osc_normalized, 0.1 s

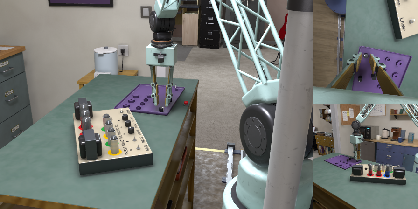R 621 -478 57, 0 1 -100, 95 32 0, 34. Base. Camera -98 750 595, 48 -80 -37, -86 -52 -1

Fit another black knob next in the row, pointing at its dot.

[0.000, 0.000, 0.000, 0.000, 0.000, 0.000, 0.61, 0.000, 0.000, 0.000]
